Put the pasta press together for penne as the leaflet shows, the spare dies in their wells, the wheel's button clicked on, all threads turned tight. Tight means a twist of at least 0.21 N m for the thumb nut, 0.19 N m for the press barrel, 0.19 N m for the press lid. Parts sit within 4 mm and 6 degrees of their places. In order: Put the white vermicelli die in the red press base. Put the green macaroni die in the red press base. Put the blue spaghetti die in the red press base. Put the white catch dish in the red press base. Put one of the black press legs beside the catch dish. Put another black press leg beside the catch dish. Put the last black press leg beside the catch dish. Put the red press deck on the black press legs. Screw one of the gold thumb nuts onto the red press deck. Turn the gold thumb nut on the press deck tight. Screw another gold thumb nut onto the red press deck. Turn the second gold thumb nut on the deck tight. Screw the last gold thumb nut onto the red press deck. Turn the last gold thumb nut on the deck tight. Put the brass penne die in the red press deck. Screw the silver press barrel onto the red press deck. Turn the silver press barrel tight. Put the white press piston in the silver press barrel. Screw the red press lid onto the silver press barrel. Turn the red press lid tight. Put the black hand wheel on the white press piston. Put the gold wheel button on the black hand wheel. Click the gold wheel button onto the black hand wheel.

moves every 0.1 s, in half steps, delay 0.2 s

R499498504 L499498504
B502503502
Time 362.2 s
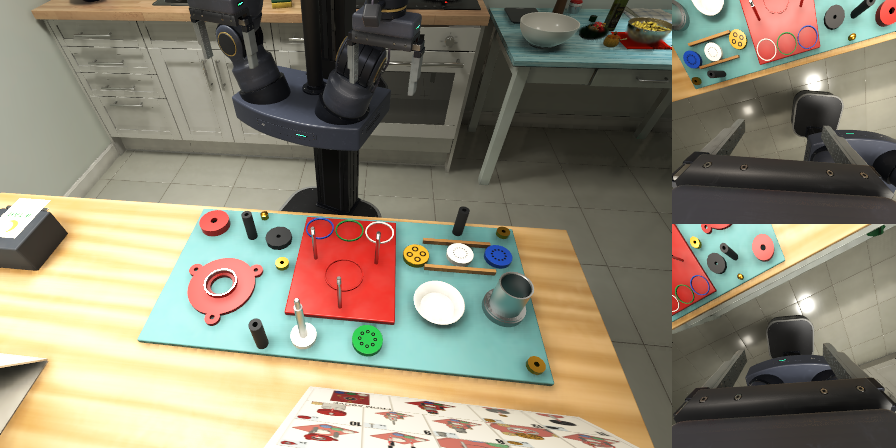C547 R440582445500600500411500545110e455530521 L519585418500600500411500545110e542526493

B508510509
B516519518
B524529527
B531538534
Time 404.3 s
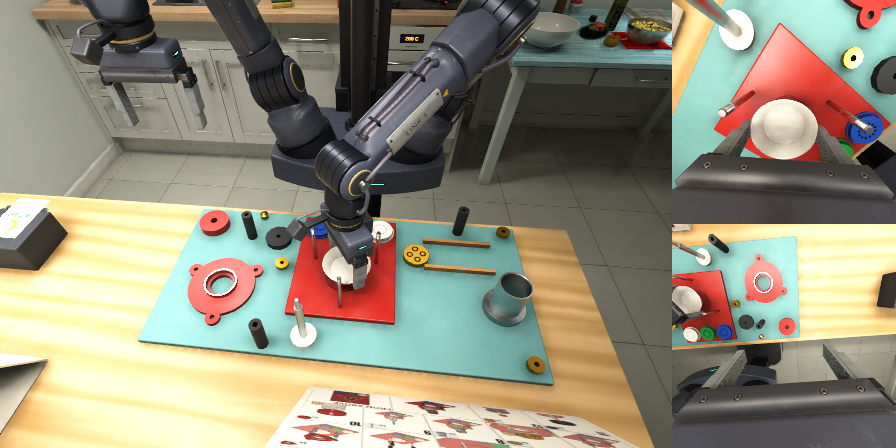C547 R426581382500600500401500511110e430526460 L498642353500600500458500591090e555546393

L502508502
hold
hold
hold
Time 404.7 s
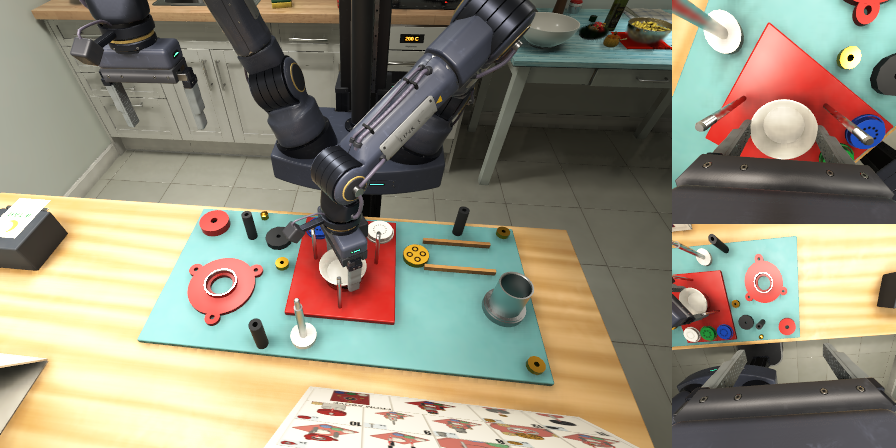C547 R426581382500600500401500511110e430526460 L498645353500600500460500592090e554547392

hold
hold
L502498500
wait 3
L504500503
L504502503
L504506501
L502510500
L502510502500502500500
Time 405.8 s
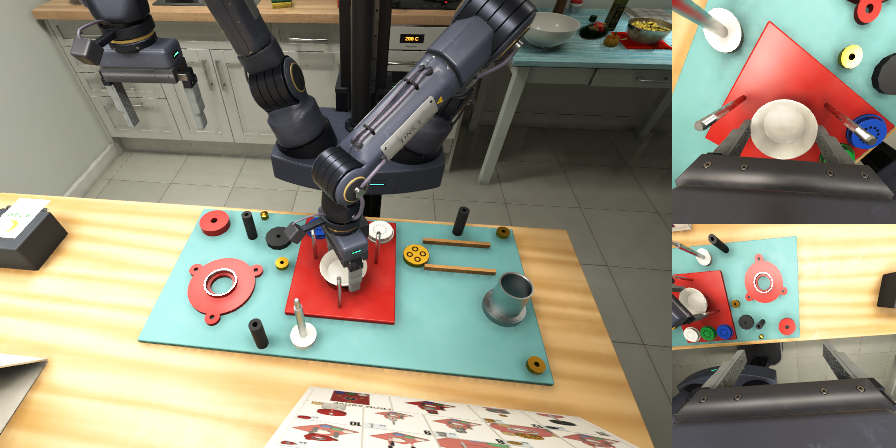C547 R426581382500600500401500511110e430526460 L498645353500600500460500592090e554547392

L502506502500502500513
hold
hold
hold
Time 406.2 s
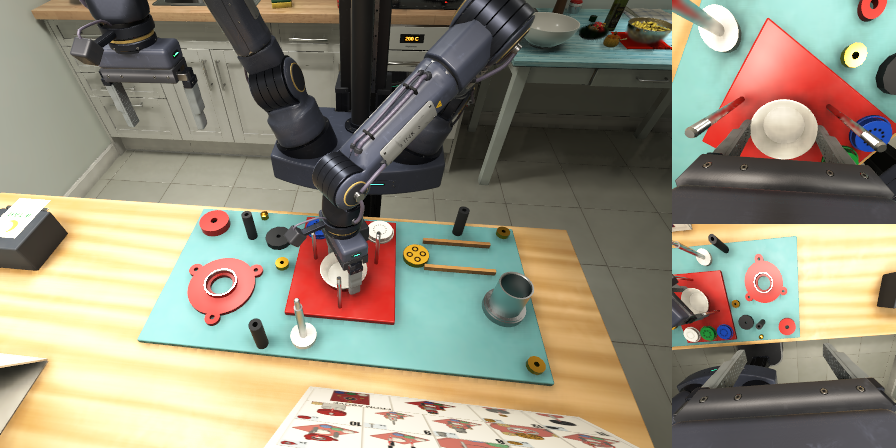C547 R426581382500600500401500511110e430526460 L498647353500600500461500592090e554548391

hold
hold
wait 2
R511502488 L502478502
R520508469500498500500 L506456503
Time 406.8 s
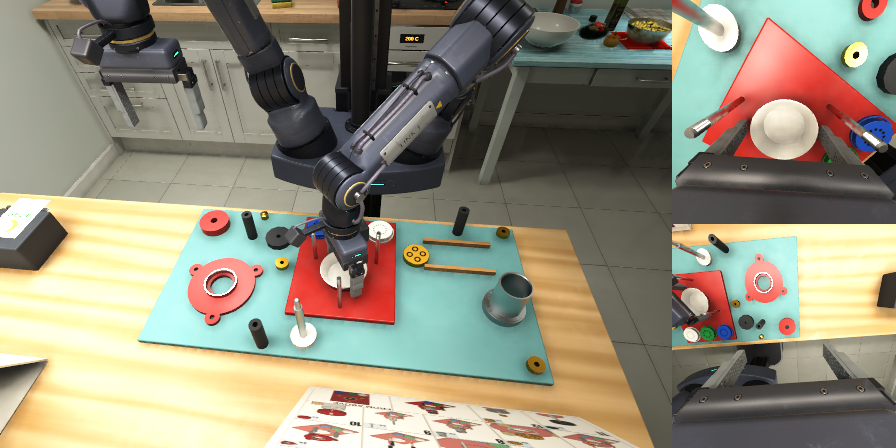C547 R426581382500600500401500511110e430526460 L498647353500600500461500592103e554548391

R532524449 L531438508
R539536438500498500460 L560434514
R544546431500496500460 L584436520
R545552425500496502460 L597442523
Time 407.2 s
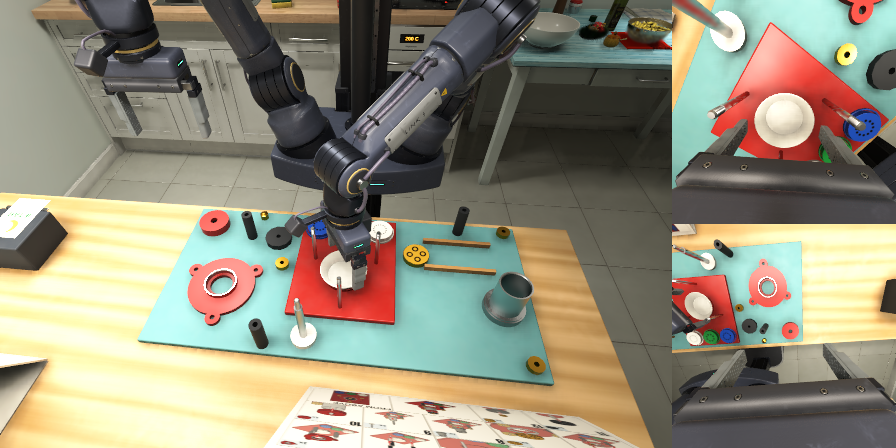C547 R431585374500600500400500510110e429528451 L502638354500600500461500592103e560542397

R543554427 L601450524
R543554427498498500500 L605454525
R543556425498496500460 L607456527
R543556427498496500460 L607460525
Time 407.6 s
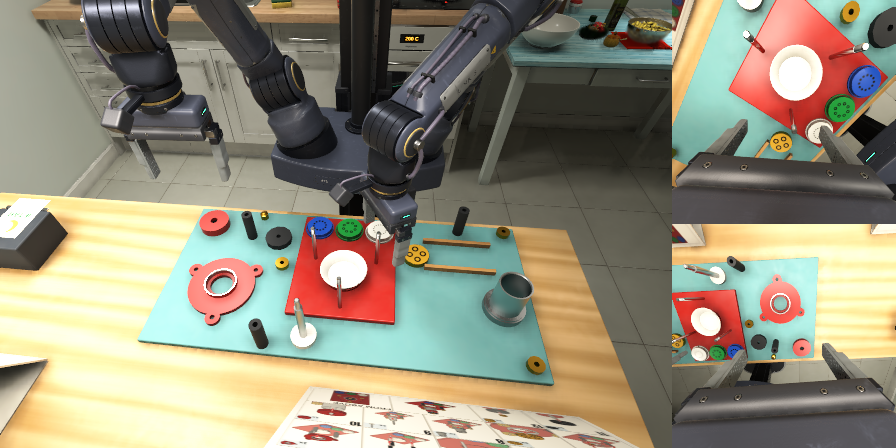C547 R440596358500600501400500508093e431532434 L522627358500600500461500592103e575534410

R543558427498498500466 L609464525
R542558429498498500500 L609466525
R543558427500498500500 L611468528
R540558428500498500500 L607474525
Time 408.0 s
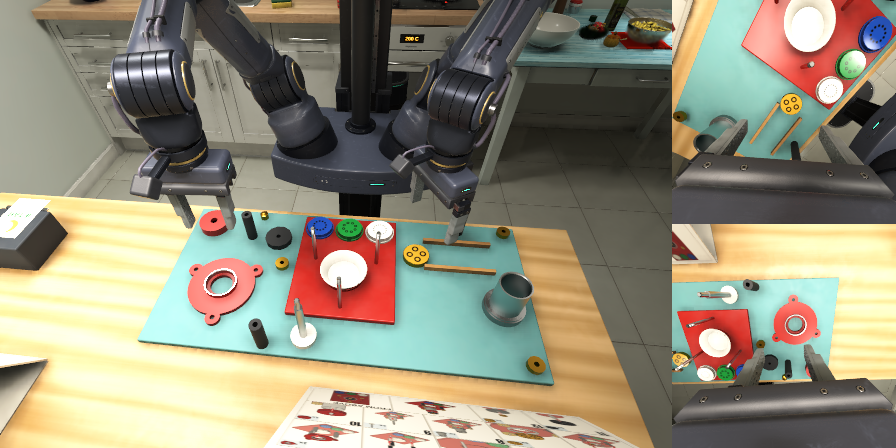C547 R447606345500600500400500506049e434538421 L542620363500600500461500592103e583530422

R540562430498496500500 L597480523
R537560434 L584486520
R532554443498498500500 L562492516
R525548456500498500500 L540496512
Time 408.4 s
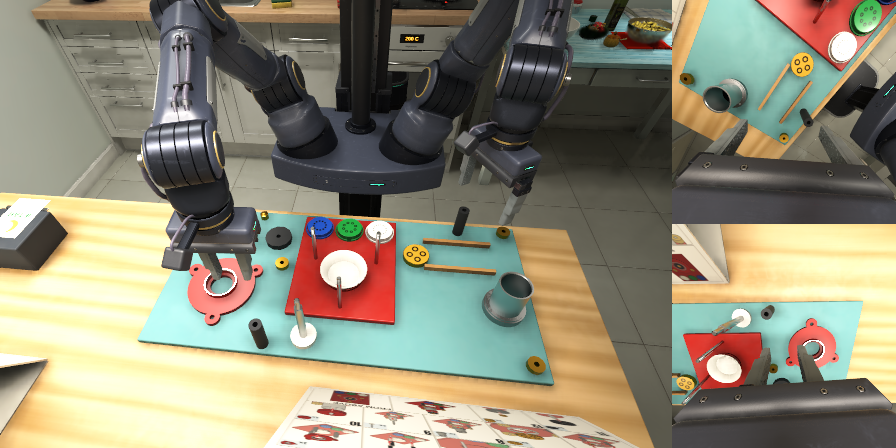C547 R457621327500600501400500503038e442553402 L566614368500600500461500592103e589527439

R513538476 L517498505
R506528491498498500500 L506498503
R500516500498498500500
R500508502
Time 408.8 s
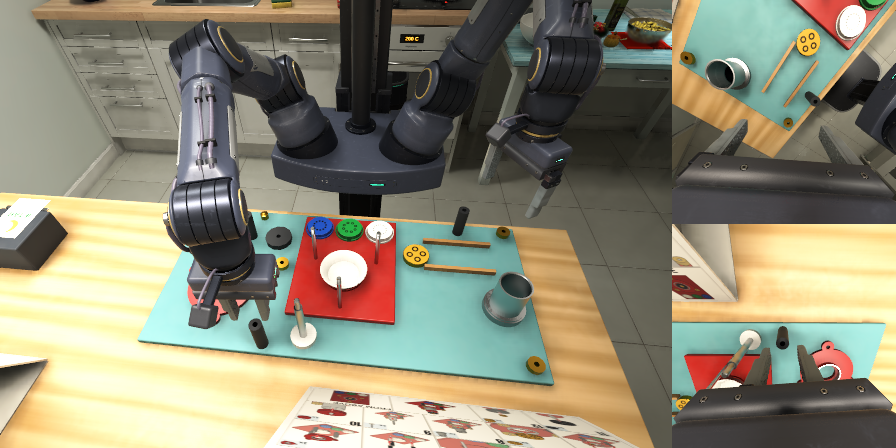C547 R462630319500600501400500502038e446560395 L574613370500600500461500592103e589527442

hold
hold
hold
hold
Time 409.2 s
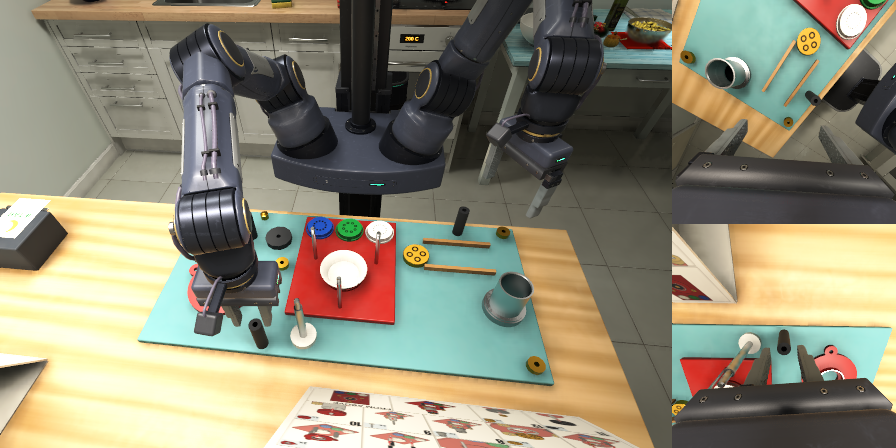C547 R462632319500600500400500501038e446561395 L574613370500600500461500592103e589527442

hold
L498498502
L495498503
hold
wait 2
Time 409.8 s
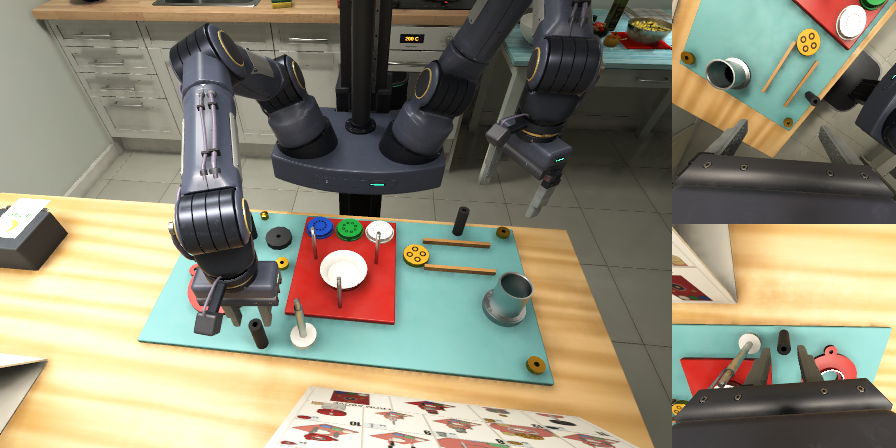C547 R462632319500600500400500501038e446561395 L573613370500600500461500592103e589527442

R499506504
R499516504
R497530504
R500540502
R500536502
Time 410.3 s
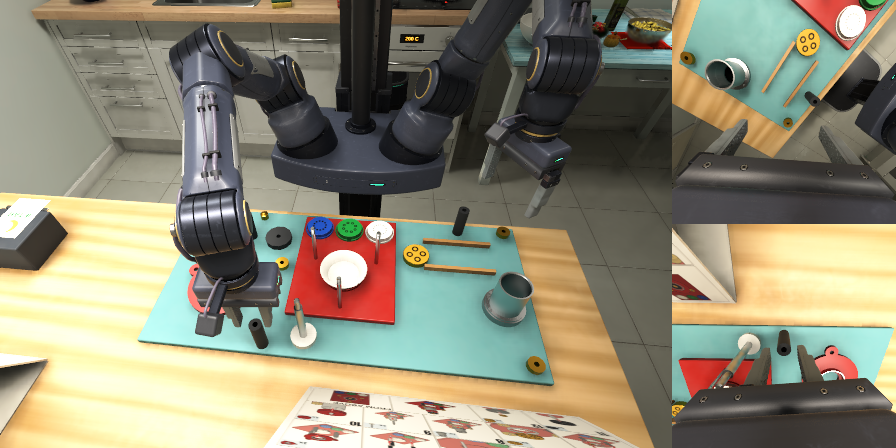C547 R462634319500600500400500501038e446561395 L573613370500600500461500592103e589527442

R500524502
R499512504
R500506502
R500500502
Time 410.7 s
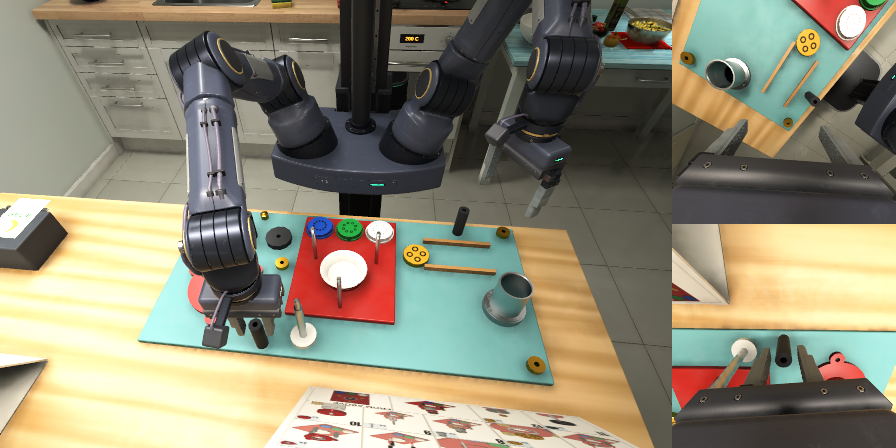C547 R462642319500600500400500501038e445563393 L573613370500600500461500592103e589527442

hold
R500498502500500500462
R500498502
hold
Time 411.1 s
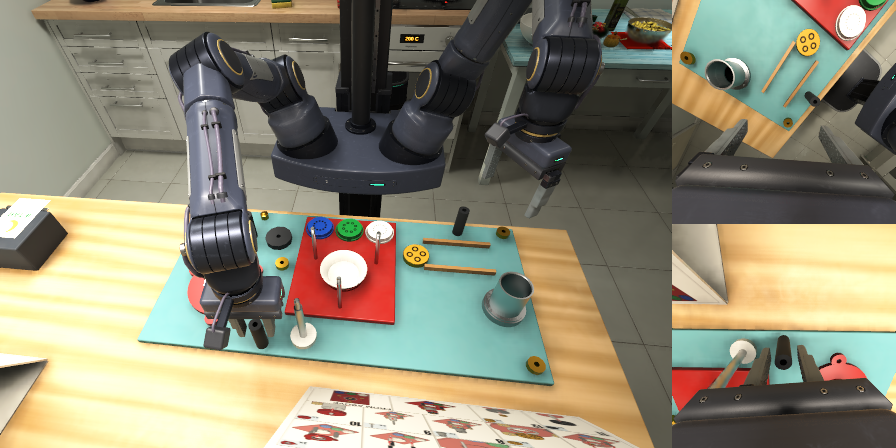C547 R462642319500600500400500501038e445564393 L573613370500600500461500592103e589527442

hold
hold
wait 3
R500482502498498500500
R500464502
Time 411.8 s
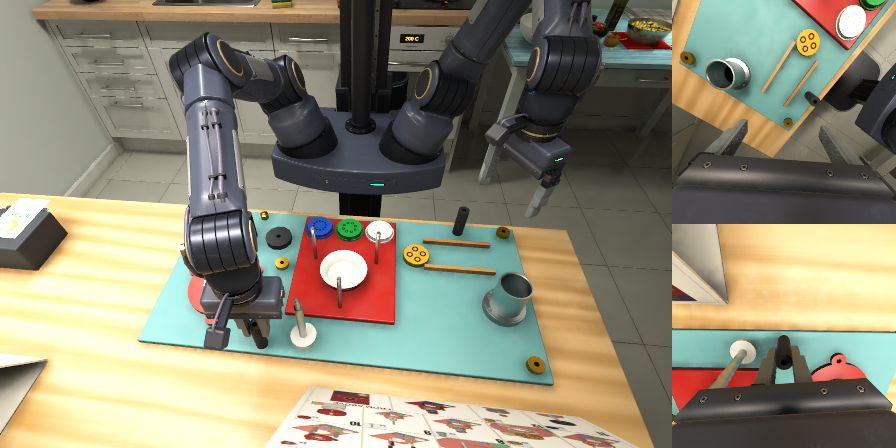C547 R462642319500600500400500501020e445564393 L573613370500600500461500592103e589527442

R503440505500498500500
R507422505
R515404509500498500500
R522398514
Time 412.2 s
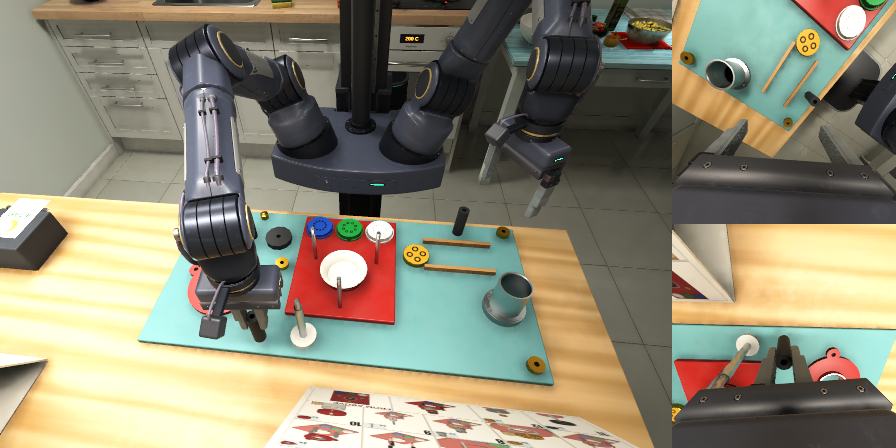C547 R463631319500600500400500500020e446560395 L573613370500600500461500592103e589527442

R535400519500498500500
R550408526
R569428534500498500500
R583452543
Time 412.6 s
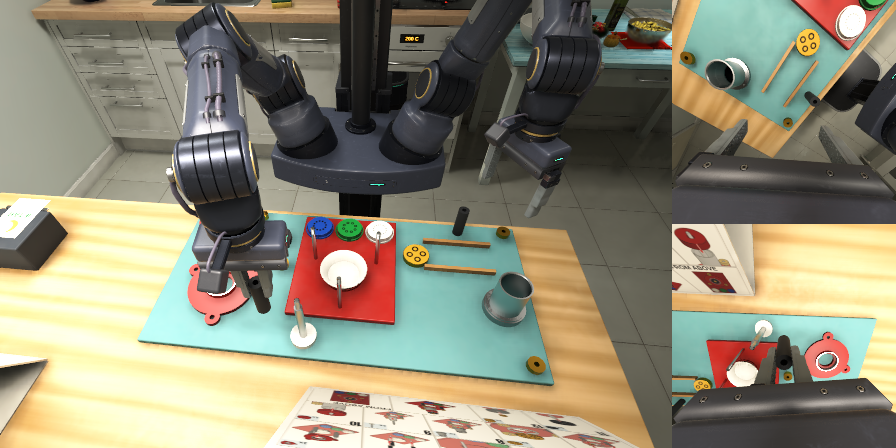C547 R470611323500600500400500499020e451553399 L573613370500600500461500592103e589527442

R591484546500498500500
R591508546500498500500e524484513
R580526540e517492505
R559534530500498500500
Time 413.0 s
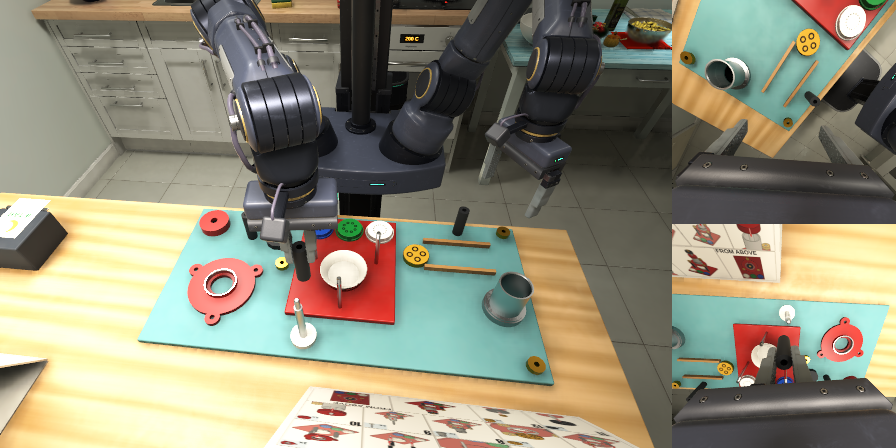C547 R488606331500600500400500497020e457548404 L573613370500600500461500592103e589527442

R533534519
R512530511500498498500
R501518504
R498508502 L500498502
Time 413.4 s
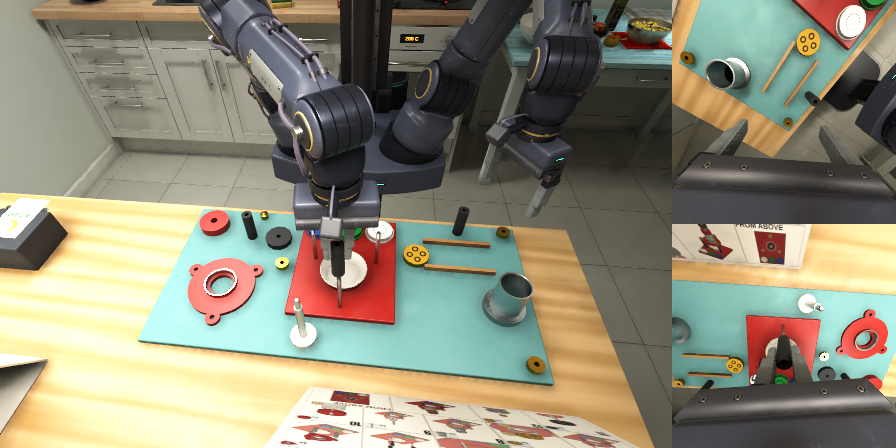C547 R497613336500600500400500496020e459547404 L574613370500600500461500592103e589527442

R498502502 L500498502
hold
hold
hold
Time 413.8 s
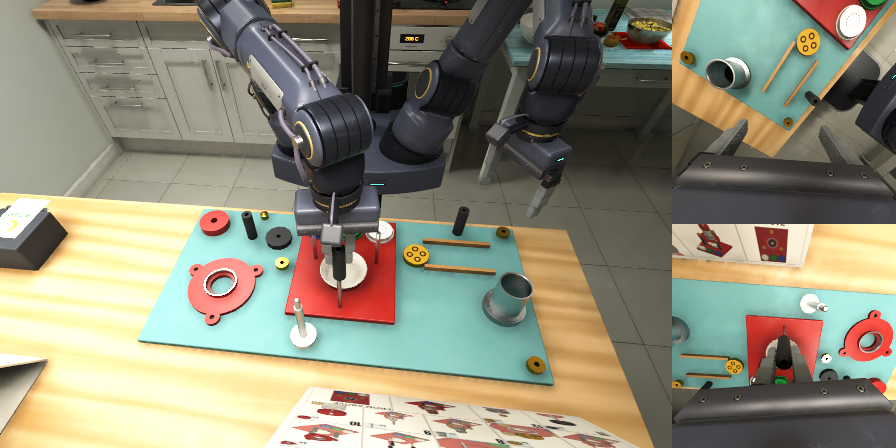C547 R497614335500600500400500496020e458547404 L574613370500600500461500592103e589527442

hold
R498500502
R496502501
R496508501
R497510504
R499510504
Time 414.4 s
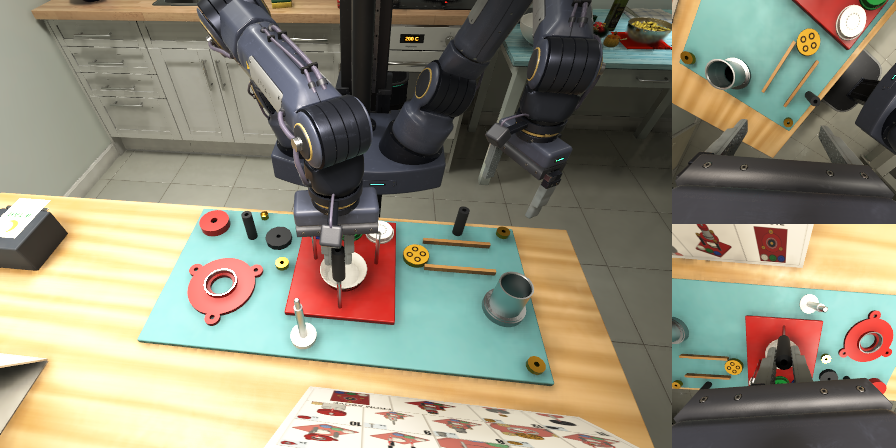C547 R496615335500600500400500496020e458548404 L574613370500600500461500592103e589527442

R500508502
hold
hold
hold
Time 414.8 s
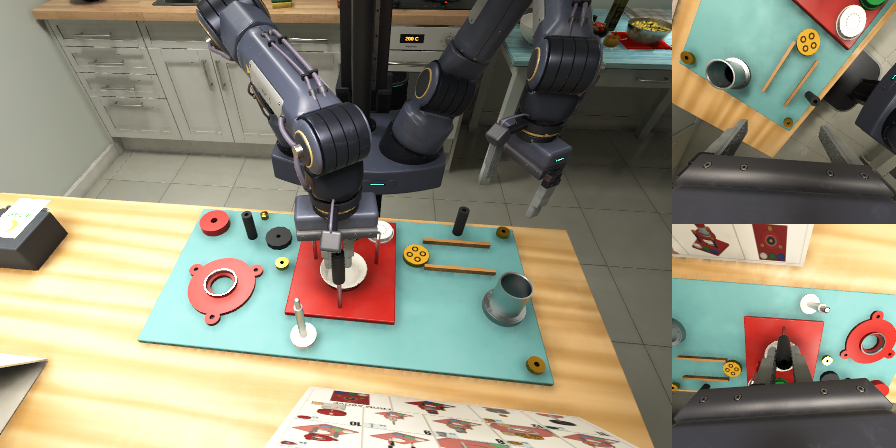C547 R497617335500600500400500496020e458548403 L574613370500600500461500592103e589527442

R500520502
R498542502
R498556502
R500558502
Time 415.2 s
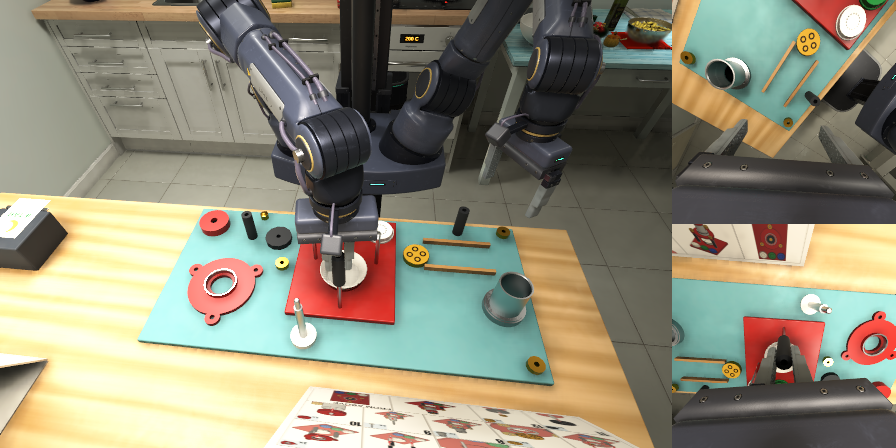C547 R496621335500600500400500496020e458549402 L574613370500600500461500592103e589527442

R499560504
R497558504
R498544502
R498530502
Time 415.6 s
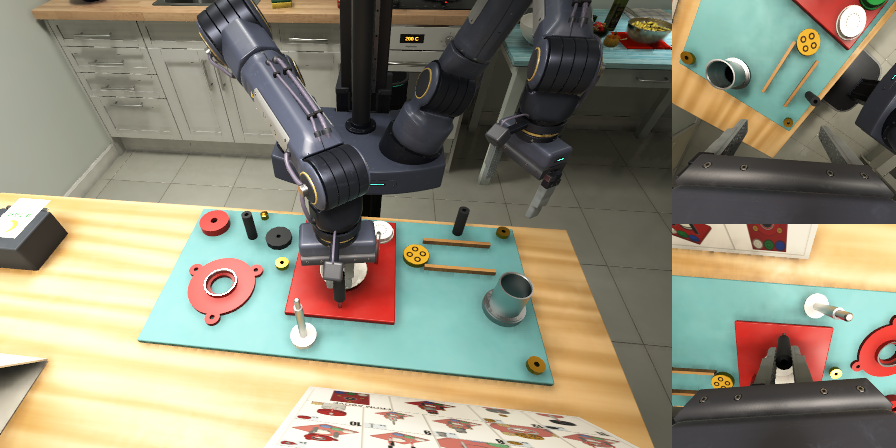C547 R497634335500600500400500496020e458552400 L574613370500600500461500592103e589527442

R498516502
R499508504500500500516
hold
hold
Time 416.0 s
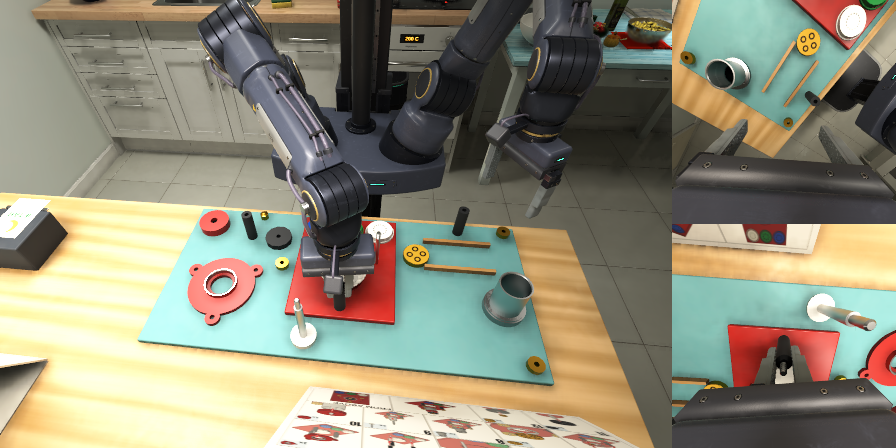C547 R497639335500600500400500496020e458553399 L574613370500600500461500592103e589527442

R498498502
hold
hold
hold
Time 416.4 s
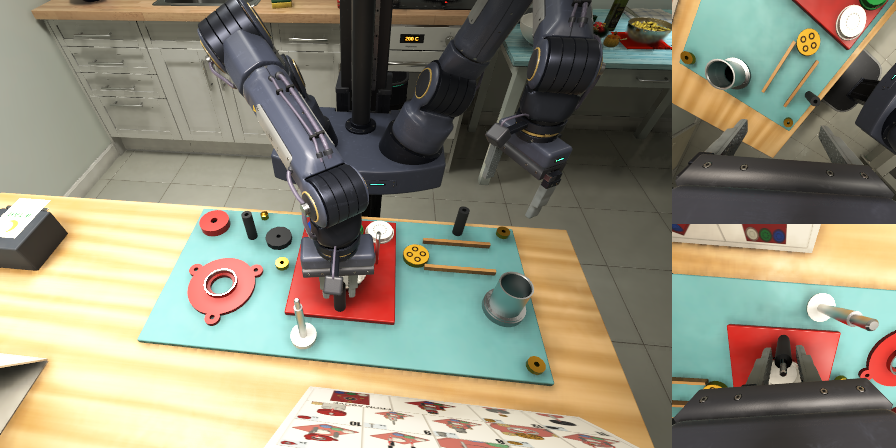C547 R496639335500600500400500496036e458553399 L574613370500600500461500592103e589527442

hold
R500480502
R499458504
R497430504
R493414507
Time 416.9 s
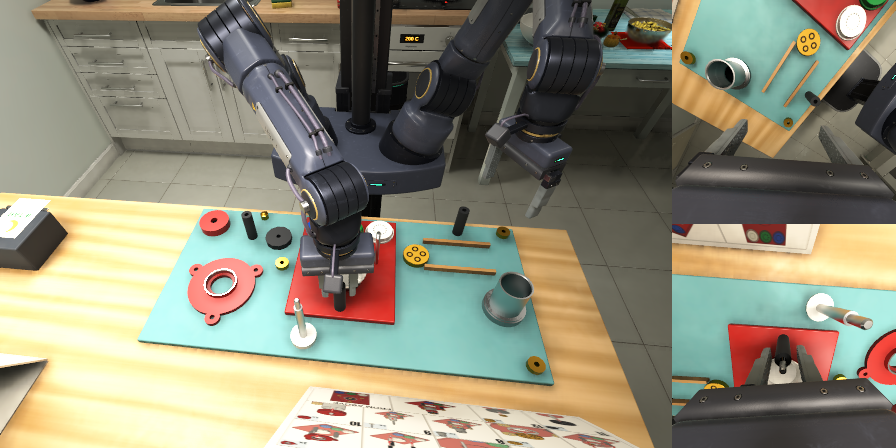C547 R496636335500600500400500496036e458553399 L574613370500600500461500592103e589527442

R476410520
R457418532
R436436547
R424454554
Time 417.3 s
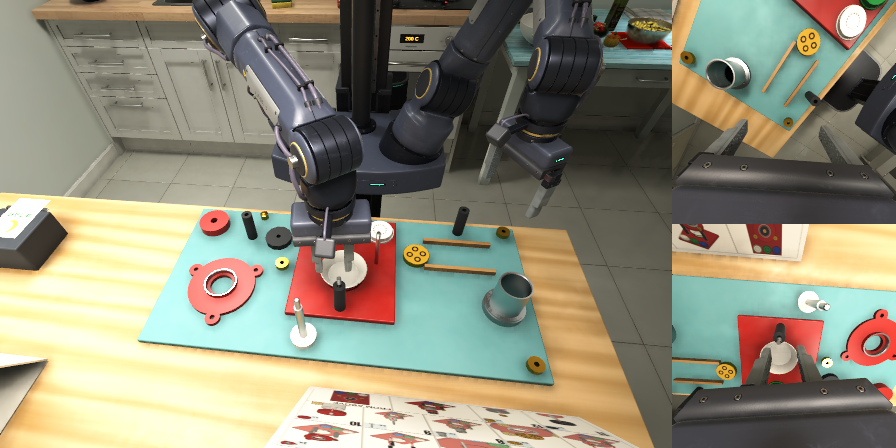C547 R492617339500600500400500496036e454545407 L574613370500600500461500592103e589527442

R419472562
R416482563
R414490565
R414496563 L497500504500498500500
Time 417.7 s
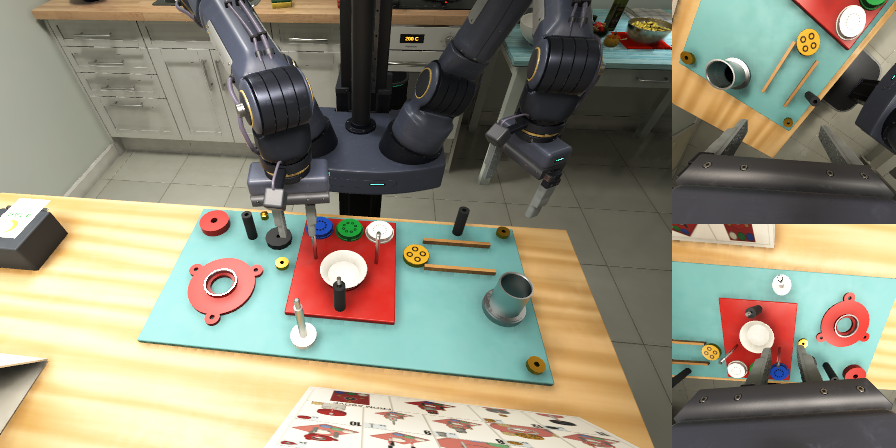C547 R476611351500600500400500496036e443536420 L574613370500600500461500592103e589527442

R416500563 L487510516500492500500
R414504563 L476522530500486500460
R416504563 L463538544498482500460
R414506565 L455552552498478500460
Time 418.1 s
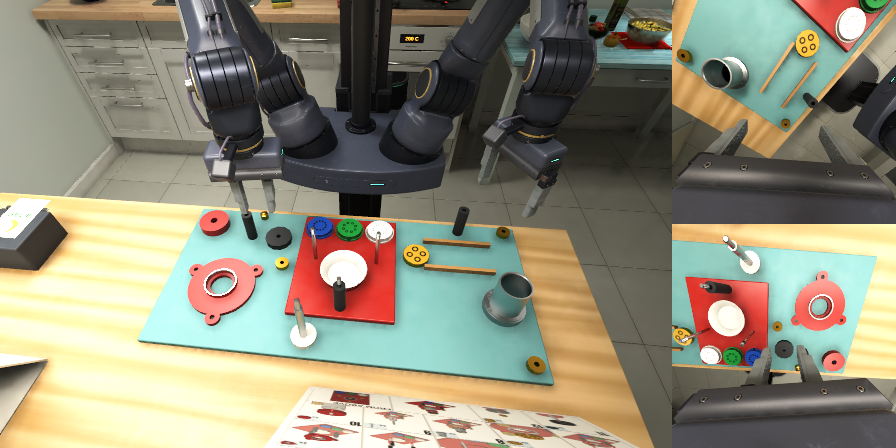C547 R458611363500600500400500496036e434530435 L571616372500600500456500590103e589527443

R416506563 L458558549500476500500
R417508561 L468556539500476500460
R426506557 L481546523500480500461
R437504549 L494532511500484500500
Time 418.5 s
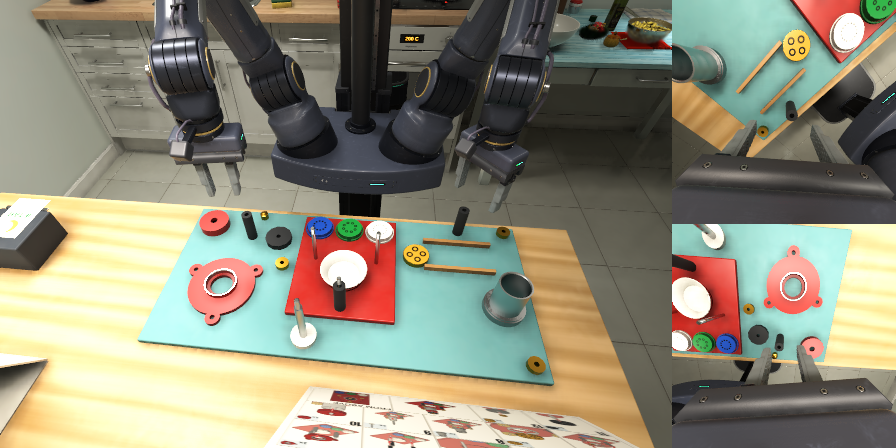C547 R440612376501600500400501496036e430528450 L563627382501600500441501581063e589526443

R454502536 L499518504500488502500
R469500524 L502510502500492502500
R486498511
L500500500
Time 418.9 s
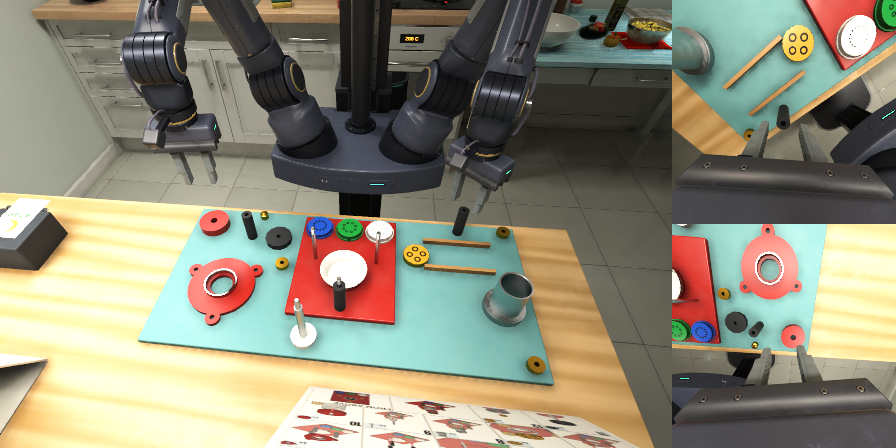C547 R430613384500600500400500496036e429527457 L562632383500600500434500575038e589527440

hold
hold
L502498502
hold
hold
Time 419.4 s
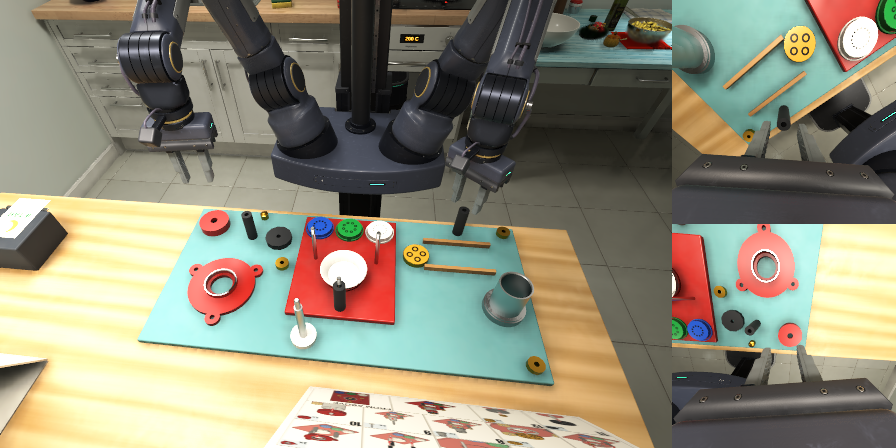C547 R429613384500600500400500496036e429527458 L562632383500600500434500575038e589527440

hold
R500500502
L500500502
L500508502
L500516500
L500530500
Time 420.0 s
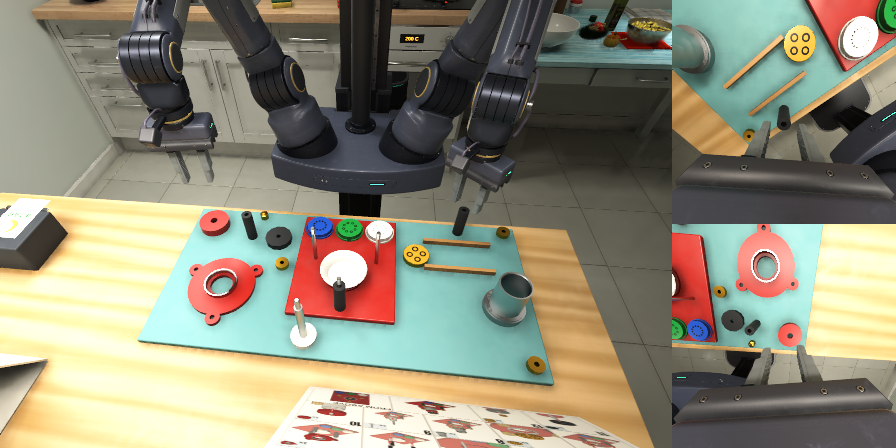C547 R429613384500600500400500496036e429527458 L562633383500600499434500575038e589527440

L500540502
L499536504
L502524502
L502512502
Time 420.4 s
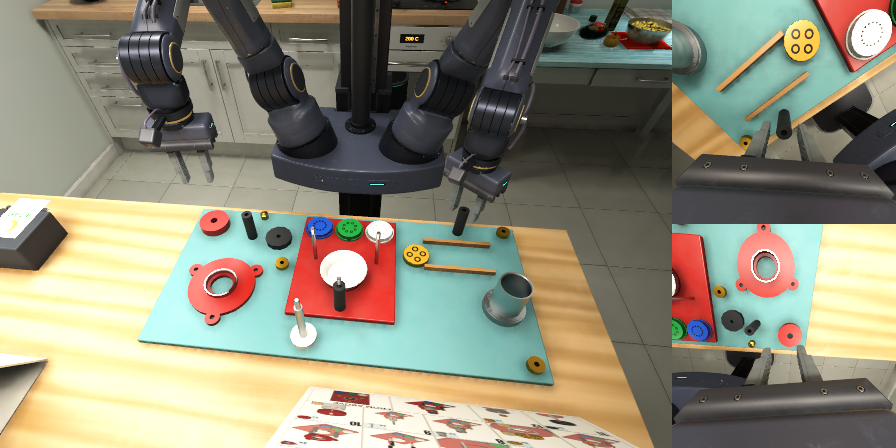C547 R429613384500600500400500496036e429527458 L562640383500600500434500575038e589528434

L500506502
hold
hold
hold
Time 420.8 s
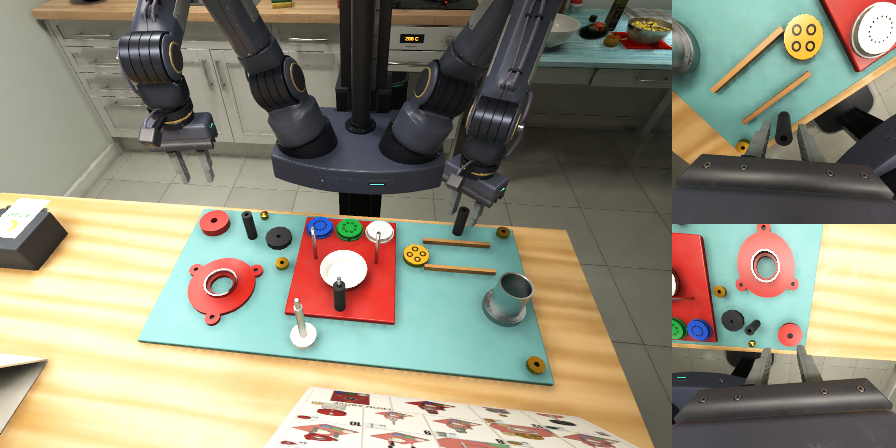C547 R429613384500600500400500496036e429527458 L562642383500600500434500575038e589529432

L502498502500500500462
hold
hold
hold
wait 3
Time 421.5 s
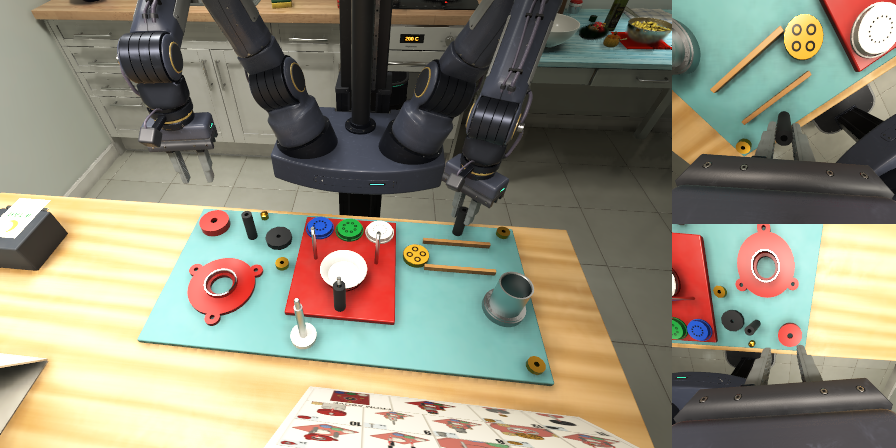C547 R429613384500600500400500496036e429527458 L562642383500600500434500575021e589529432

hold
L492488498
L483476493500498500500
L466464485
L451456478500498500500
L436448471500498500500
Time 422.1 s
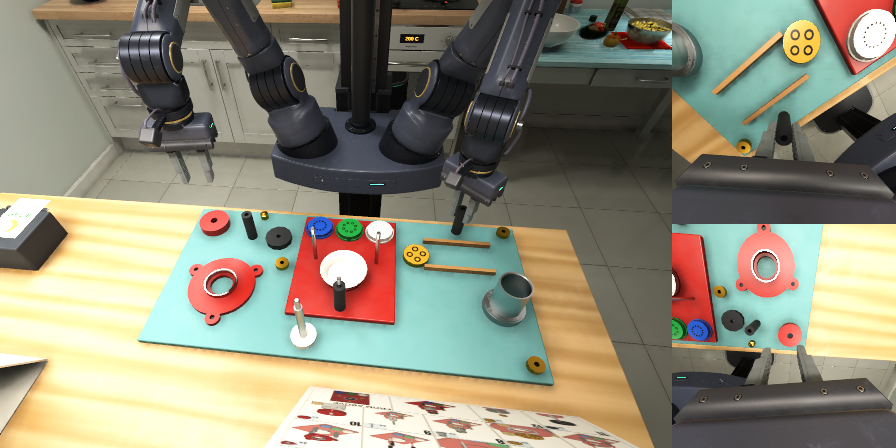C547 R429613384500600500400500496036e429527458 L560639381500600500433500574021e588528433

L429446468500496500500
L423446467
L423448467500498500500
L423448465500498500500
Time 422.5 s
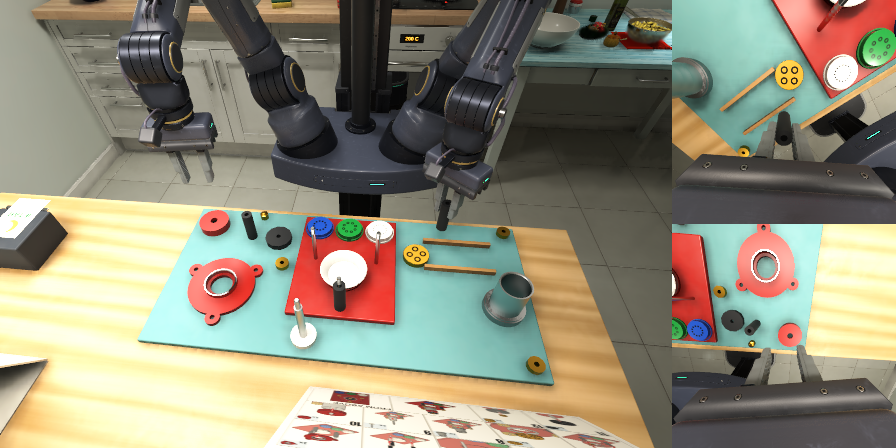C547 R429613384500600500400500496036e429527458 L546628375500600500432500573021e585528428

L423450465
L421452464500498502500
L421456464500496502500
L429466468
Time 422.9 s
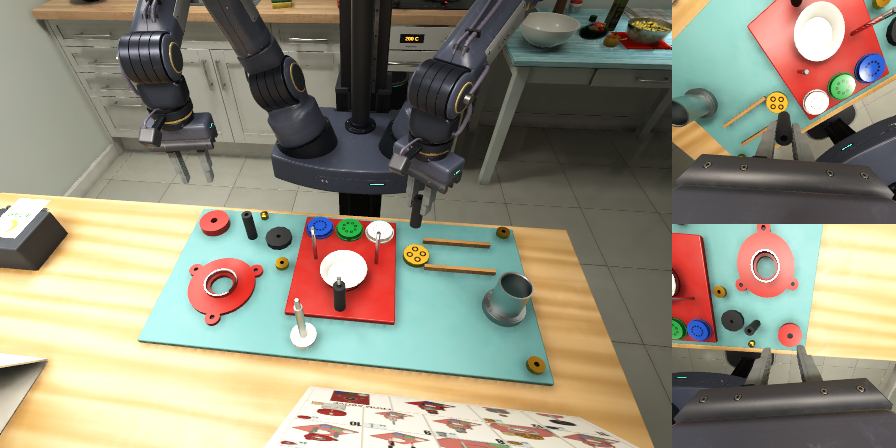C547 R429613384500600500400500496036e429527458 L530618367501600500431500572021e578530419

L444478475500498500500
L464496485
L487512493498498500500
L498514500
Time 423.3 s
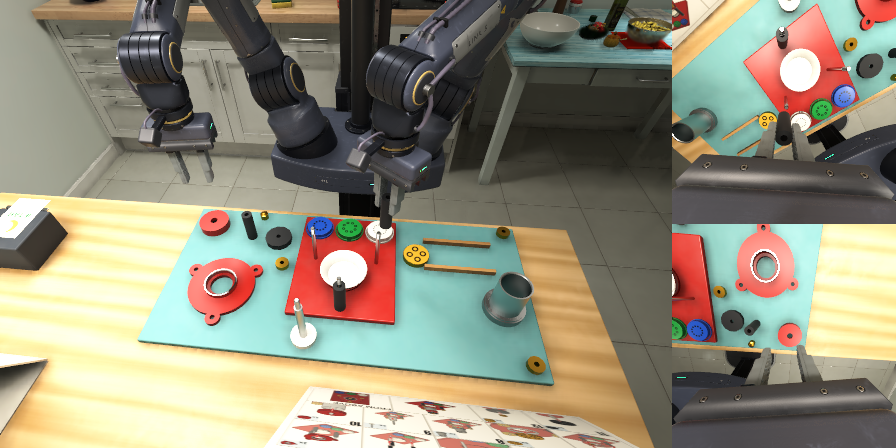C547 R429613384500600500400500496036e429527458 L516612361500600501429500571021e571532412

L502508502
L502504502
hold
hold
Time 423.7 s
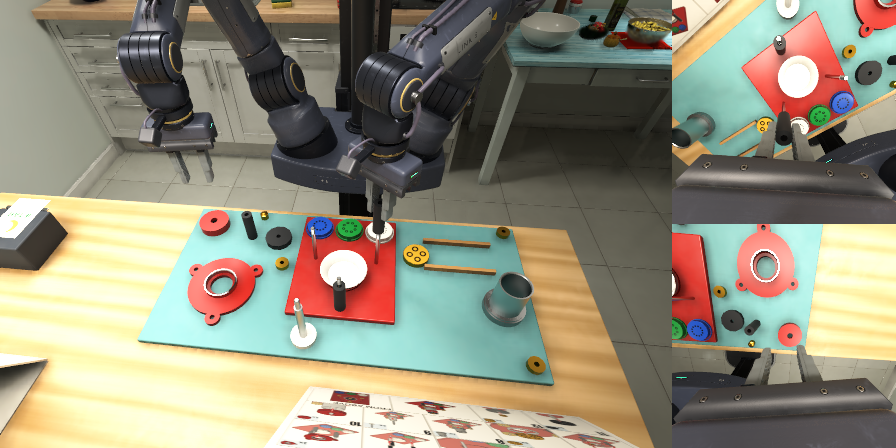C547 R429613384500600500400500496036e429527458 L515614360500600500429500570021e570533411

R502498502
hold
hold
L502498502
L504498503
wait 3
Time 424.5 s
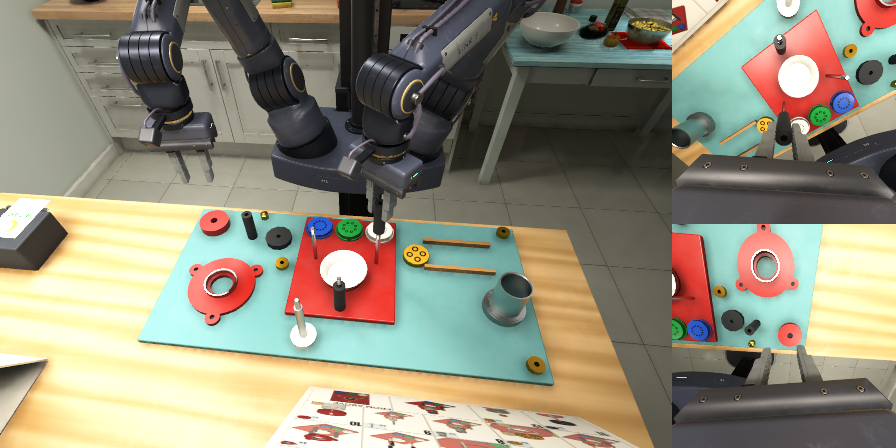C547 R429613384500600500400500496036e429527458 L515614360500600500429500570021e570533411

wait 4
L502500502
L502504502
L502508502
L502510500
L502510500
L502508502
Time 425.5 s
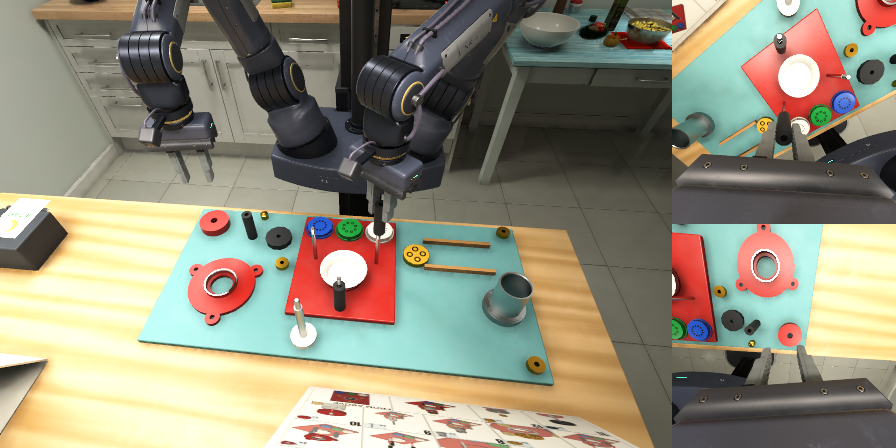C547 R429613384500600500400500496036e429527458 L515616360500600500429500570021e570533411

hold
hold
hold
L500520502
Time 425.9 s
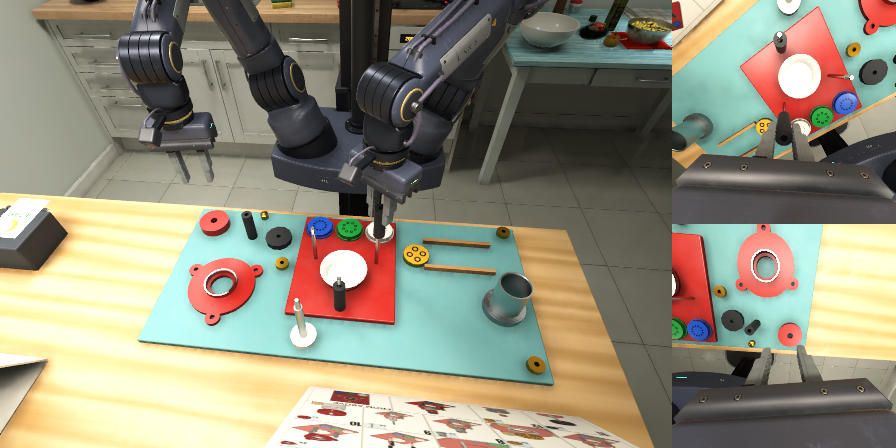C547 R429613384500600500400500496036e429527458 L515617360500600500429500570021e570533410

L500542502e500512480
L502554502
L502558500
L502560502
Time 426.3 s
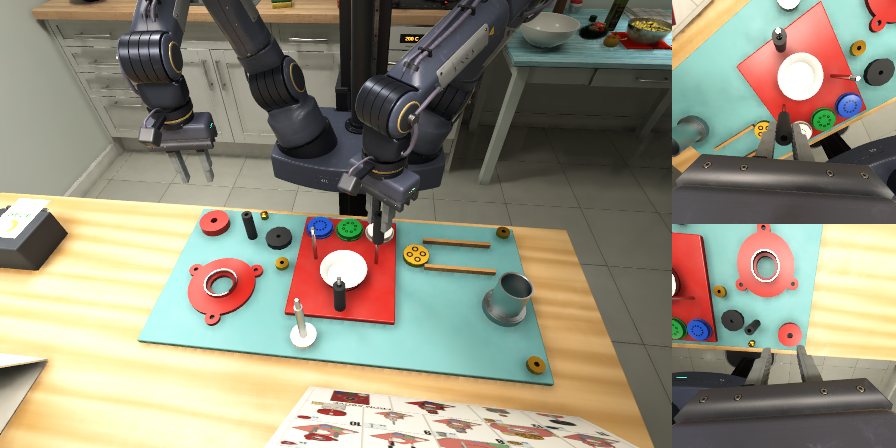C547 R429613384500600500400500496036e429527458 L515624360501600500429500571021e570535407

L502558502
L502544502
L502532502
L502516502
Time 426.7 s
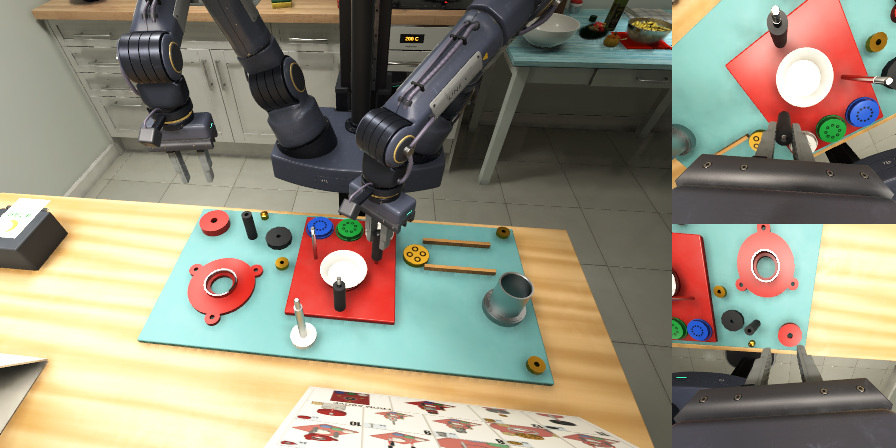C547 R429613384500600500400500496036e429527458 L515635360500600500429500571021e568537404

L502508500500500500515
hold
hold
hold
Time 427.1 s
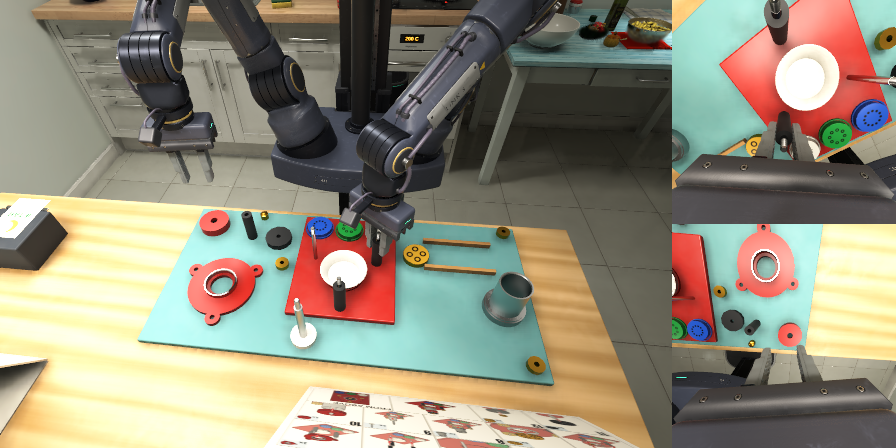C547 R429613384500600500400500496036e429527458 L515639360500600500429500570021e567539402

hold
hold
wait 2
L500478502
L502454502
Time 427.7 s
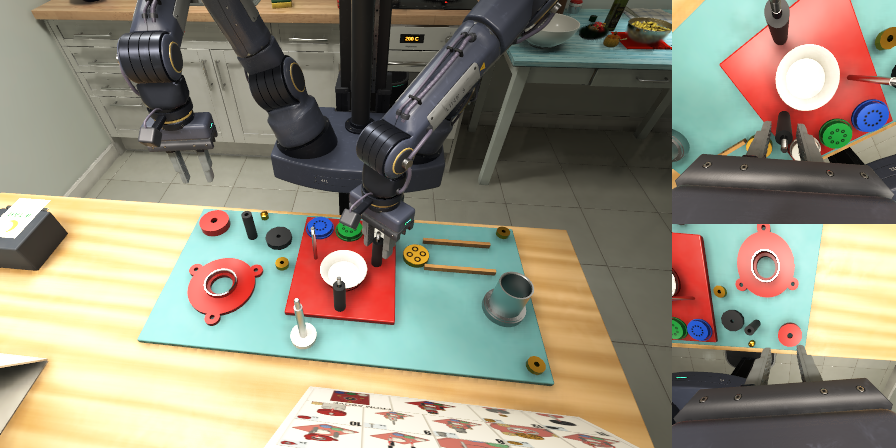C547 R429613384500600500400500496036e429527458 L515639360500600500429500570036e567539402

L504426501
L511408498
L529402487
L549406477
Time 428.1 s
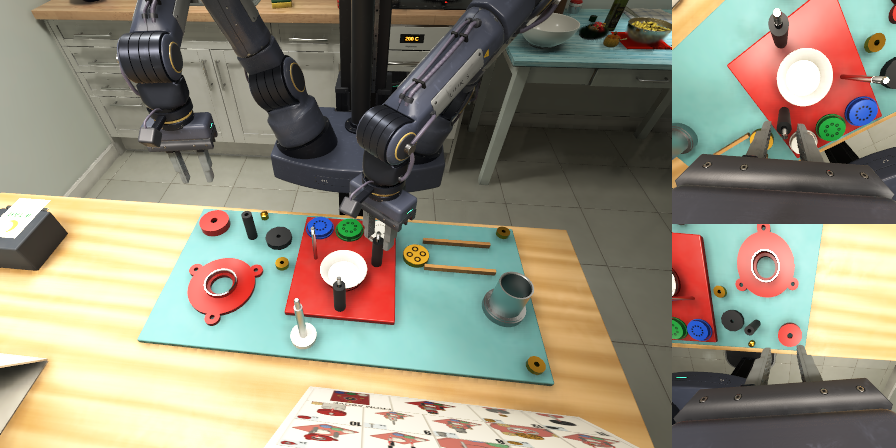C547 R429613384500600500400500496036e429527458 L516628360500600500429500570036e570535407

L572426463
R504500501 L588448456
R518508500 L599468450
R539520497500500500503 L600482448
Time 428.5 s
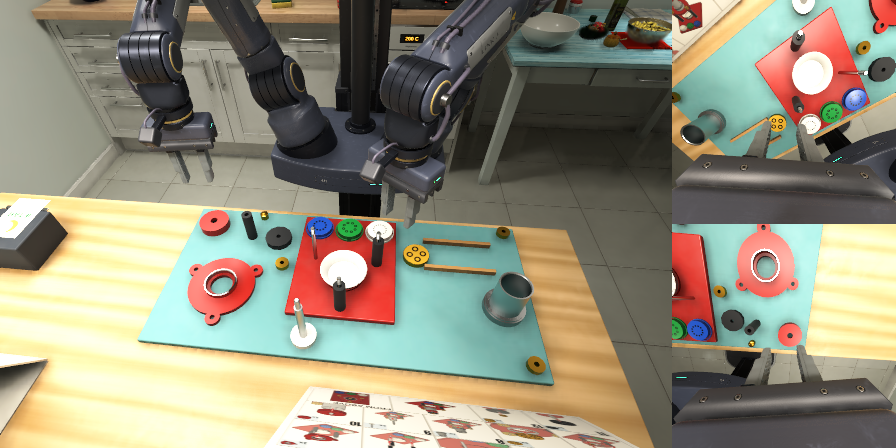C547 R429613384500600500400500496036e429527458 L527610354500600500429500571036e577533413

R560540495 L604494447
R573554494 L604504447
R566558497 L602512449
R551556498 L600516448
